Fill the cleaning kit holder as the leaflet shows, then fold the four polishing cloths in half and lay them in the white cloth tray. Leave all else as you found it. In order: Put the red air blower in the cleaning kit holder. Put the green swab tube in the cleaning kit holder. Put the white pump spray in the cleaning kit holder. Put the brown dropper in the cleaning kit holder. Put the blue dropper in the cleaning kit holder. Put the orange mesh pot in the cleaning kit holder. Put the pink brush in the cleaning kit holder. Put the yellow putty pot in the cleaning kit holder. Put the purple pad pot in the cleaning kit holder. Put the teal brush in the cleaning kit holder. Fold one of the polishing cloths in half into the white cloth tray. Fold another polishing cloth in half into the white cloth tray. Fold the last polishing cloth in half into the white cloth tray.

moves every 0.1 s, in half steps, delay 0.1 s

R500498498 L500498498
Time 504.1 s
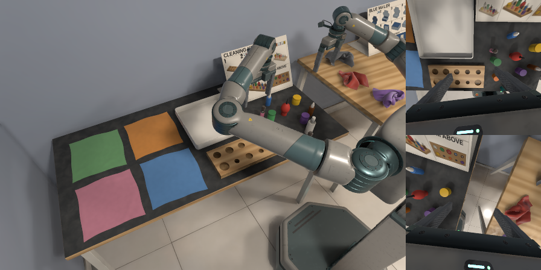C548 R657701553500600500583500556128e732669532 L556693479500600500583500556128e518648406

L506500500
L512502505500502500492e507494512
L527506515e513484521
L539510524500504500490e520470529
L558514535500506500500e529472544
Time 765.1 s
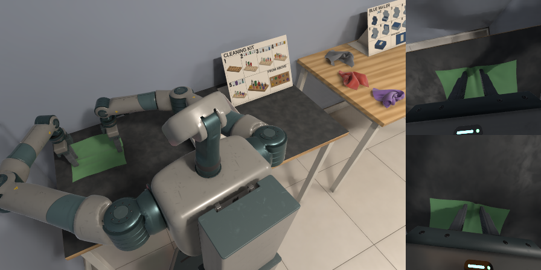C548 R388747458497600499539500408034e475674460 L339747438503600501461500592034e345669352

hold
hold
R504500500500500500495 L502500500500500500495
hold
R504500500500500500496 L504500498500500500496
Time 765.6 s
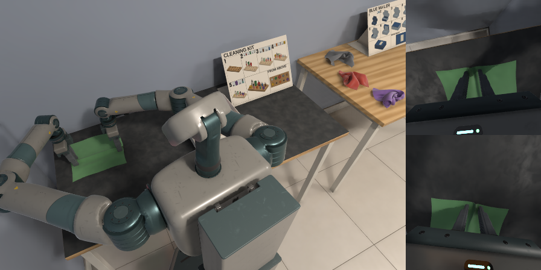C548 R388747458498600499539500408029e475674460 L339747438503600501461500592029e345669352

hold
R502500500500500502496 L504500498500500500496
hold
hold
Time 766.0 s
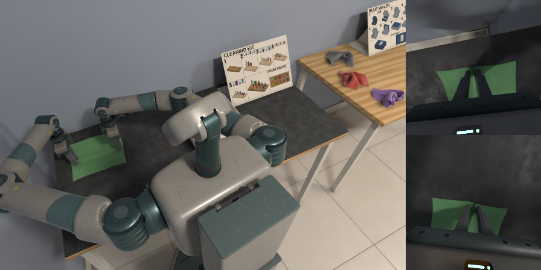C548 R388747458498600499539500408021e475674460 L340747438503600501461500592021e345669352

hold
R502500500500500500495 L502500500500500500495
hold
R502500500500500500496 L502500500500500500496
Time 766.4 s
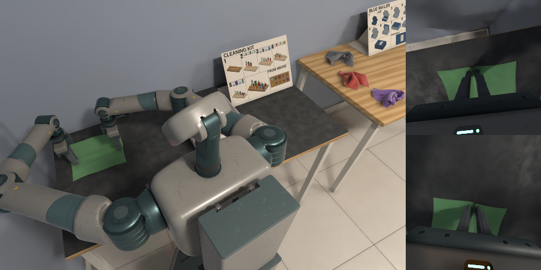C548 R388747458497600499539500408017e475674460 L340747438503600501461500592017e345669352

hold
R504500498500500500497 L502500498500500500497
hold
R504500498500500500497 L502500498500500500497
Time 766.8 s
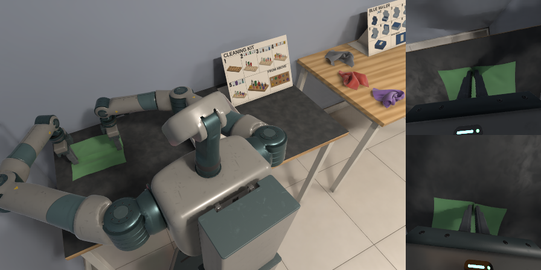C548 R388747458497600499539500408010e475674460 L339747438503600501461500592010e345669352

hold
L504500500500500500503
R502500500500500500497 L504500500500500500497
hold
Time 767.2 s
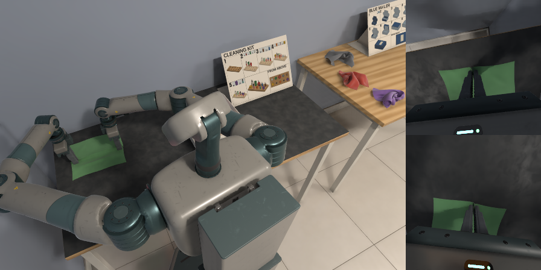C548 R388747458497600499539500408002e475674460 L339747438503600501461500592003e345669352

hold
hold
hold
R502500502500500502505 L502500498500500500505
hold
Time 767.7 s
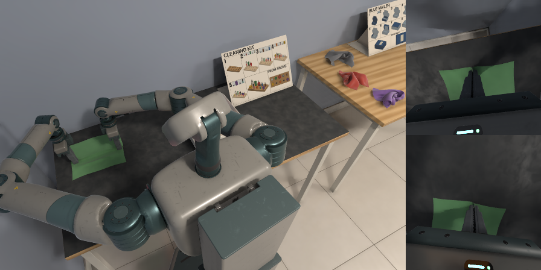C548 R388747458498600499539500408002e475674460 L339747438503600501461500592002e345669352

hold
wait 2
R502496502 L504496500
R502488502 L504488500
R502474502 L504474500
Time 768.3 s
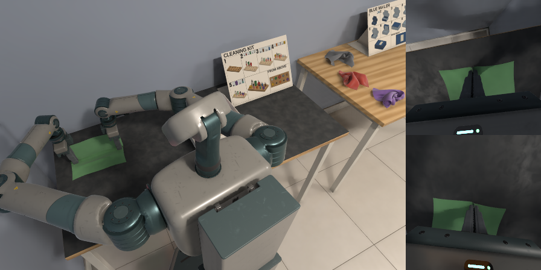C548 R388747458497600499539500408003e476674460 L339747438503600501461500592002e345669352

R504458500498500502500 L504458500500500498500e500480504
R504442500 L504440500e498470506
R506430500 L502428502
R504418502498500502500 L504418502500500498500
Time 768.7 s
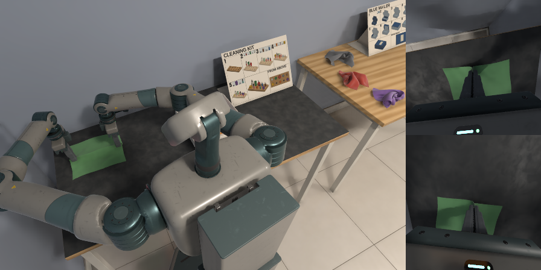C548 R388741458496600499539500408003e476672461 L340741438504600501461500592002e345666352

R502406504 L502408504
R504402502498500502500 L504402502502500496500
R504400502498500502500 L504398502
R504398502498500504500 L506398502502500496500
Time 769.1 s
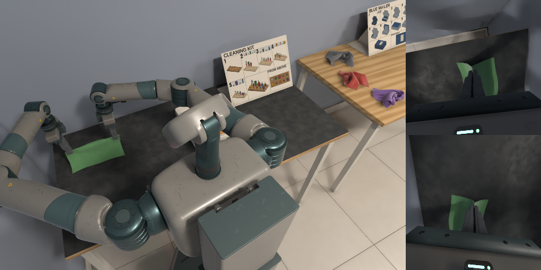C548 R388727459495600498539500408003e477665463 L340727439505600502461500592002e345660352

R504402502 L506400504
R508406504 L508406506
R510414505500500502500 L510412505500500498500
R517424509500500502500 L516426507502500498500
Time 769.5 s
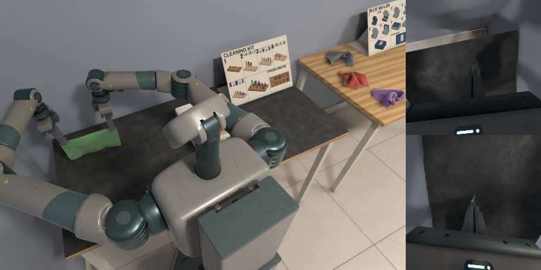C548 R389710460494600497539500408003e478654463 L340711439507600503461500592002e346652353

R523436511 L523436511
R533454514500500502500 L533452514
R539468518 L539466518
R547482521500500502500 L549480521502500500500
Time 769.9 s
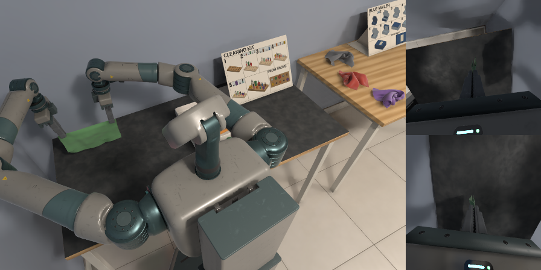C548 R392703461492600498539501408003e481650465 L344703441508600504461500592002e346649354

R555490525 L555490525e507494522
R564494528502498502500 L562496529504500502500e507494524
R570496532 L570498532504500502500
R576500536504498500500 L578498536
